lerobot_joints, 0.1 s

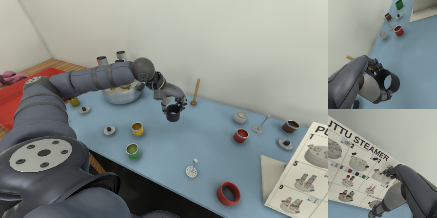R joints 97 90 -75 120 -98 77 -149, 451 -400 239, 0 0 -100, 100 0 0, 96, tips 15 -12 123, 21 106 124, 4 106 125, -13 107 122, -28 104 102. L joints 63 73 -58 126 78 -63 15, 463 240 134, 0 0 -100, -80 59 0, 52, tips 15 -13 124, 21 -80 125, 4 -79 126, -12 -73 122, -27 -75 109. Torso joints 620. Base. Head 35 45. Camera 117 47 534, 58 41 -71, 57 -82 0
{"right_j1.pos": 97.1, "right_j2.pos": 89.9, "right_j3.pos": -74.7, "right_j4.pos": 120.2, "right_j5.pos": -97.5, "right_j6.pos": 77.4, "right_j7.pos": -148.8, "right_grip.pos": 100, "right_thumb_x.pos": 15.0, "right_thumb_y.pos": -12.0, "right_thumb_z.pos": 123.1, "right_index_x.pos": 21.1, "right_index_y.pos": 105.6, "right_index_z.pos": 124.2, "right_middle_x.pos": 4.0, "right_middle_y.pos": 106.3, "right_middle_z.pos": 125.3, "right_ring_x.pos": -12.5, "right_ring_y.pos": 106.7, "right_ring_z.pos": 121.6, "right_little_x.pos": -28.1, "right_little_y.pos": 104.4, "right_little_z.pos": 102.2, "left_j1.pos": 63.3, "left_j2.pos": 73.2, "left_j3.pos": -58.2, "left_j4.pos": 125.5, "left_j5.pos": 78.2, "left_j6.pos": -63.1, "left_j7.pos": 15.0, "left_grip.pos": 54, "left_thumb_x.pos": 15.4, "left_thumb_y.pos": -12.7, "left_thumb_z.pos": 124.5, "left_index_x.pos": 20.8, "left_index_y.pos": -80.2, "left_index_z.pos": 125.3, "left_middle_x.pos": 3.7, "left_middle_y.pos": -79.0, "left_middle_z.pos": 125.6, "left_ring_x.pos": -12.4, "left_ring_y.pos": -73.0, "left_ring_z.pos": 121.8, "left_little_x.pos": -27.5, "left_little_y.pos": -75.2, "left_little_z.pos": 109.4, "t1.pos": 620.5, "forward.pos": 0.0, "left.pos": 0.0, "turn_left.pos": 0.0, "pan.pos": 35.0, "tilt.pos": 45.1}

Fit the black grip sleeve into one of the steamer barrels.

{"right_j1.pos": 97.1, "right_j2.pos": 89.9, "right_j3.pos": -74.7, "right_j4.pos": 120.2, "right_j5.pos": -97.5, "right_j6.pos": 77.4, "right_j7.pos": -148.8, "right_grip.pos": 100, "right_thumb_x.pos": 14.9, "right_thumb_y.pos": -12.0, "right_thumb_z.pos": 123.1, "right_index_x.pos": 21.1, "right_index_y.pos": 105.6, "right_index_z.pos": 124.3, "right_middle_x.pos": 3.9, "right_middle_y.pos": 106.3, "right_middle_z.pos": 125.3, "right_ring_x.pos": -12.6, "right_ring_y.pos": 106.7, "right_ring_z.pos": 121.6, "right_little_x.pos": -28.2, "right_little_y.pos": 104.3, "right_little_z.pos": 102.2, "left_j1.pos": 65.2, "left_j2.pos": 78.1, "left_j3.pos": -55.1, "left_j4.pos": 122.7, "left_j5.pos": 83.9, "left_j6.pos": -65.0, "left_j7.pos": 12.2, "left_grip.pos": 38, "left_thumb_x.pos": 16.3, "left_thumb_y.pos": -30.9, "left_thumb_z.pos": 122.3, "left_index_x.pos": 21.1, "left_index_y.pos": -68.8, "left_index_z.pos": 124.1, "left_middle_x.pos": 4.0, "left_middle_y.pos": -71.8, "left_middle_z.pos": 124.3, "left_ring_x.pos": -12.4, "left_ring_y.pos": -72.9, "left_ring_z.pos": 121.9, "left_little_x.pos": -27.4, "left_little_y.pos": -75.0, "left_little_z.pos": 109.4, "t1.pos": 620.5, "forward.pos": 0.0, "left.pos": 0.0, "turn_left.pos": 0.0, "pan.pos": 35.0, "tilt.pos": 45.1}
